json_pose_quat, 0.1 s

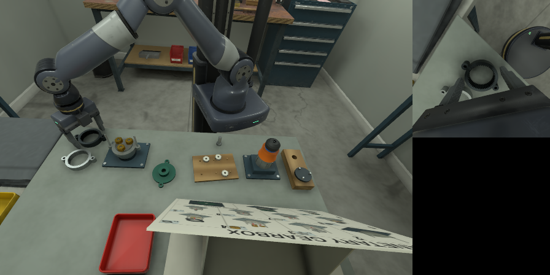R 110 -558 22, 0 0 -100, -61 79 0, 85. Base. Camera 639 -370 522, -60 29 -75, 36 93 7
{"arm": {"position": [0.110, -0.558, 0.022], "rotation": [0.002, -0.322, 0.947, 0.000], "gripper": 0.085}, "base": [0.000, 0.000, 0.000]}

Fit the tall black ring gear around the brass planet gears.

{"arm": {"position": [0.110, -0.558, 0.016], "gripper": 0.061}}
